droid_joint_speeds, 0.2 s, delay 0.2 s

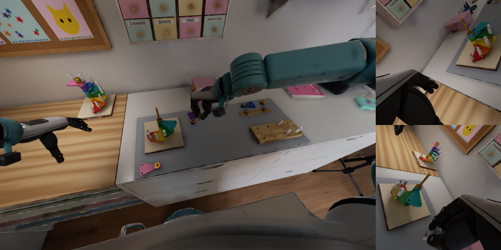R joints 109 50 -105 130 62 -58 58, 432 -127 190, 0 -1 -100, 85 52 -1, 5, tips 15 36 124, 24 56 126, 6 56 125. L joints 67 84 -64 130 71 -56 25, 416 304 171, 0 0 -100, -91 42 0, 96, tips 15 12 123, 21 -106 124, 4 -106 125. Torso joints 337. Base. Head -12 52. Camera 131 -16 536, 60 -13 -79, -21 -98 0

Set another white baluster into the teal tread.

[-0.11, -0.52, 0.08, -0.39, 0.10, 0.08, -0.19, 0.99, 0.000, 0.000, 0.000, 0.000, 0.000, 0.000, 0.000, 0.000, 0.000, -0.01, 0.00, 0.00, 0.01, -0.01, 0.01, 0.01, 0.00, 0.000, 0.000, 0.000, 0.000, 0.000, 0.000, 0.000, 0.000, 0.000, 0.003, 0.000, 0.000, 0.00, 0.00, 0.00]
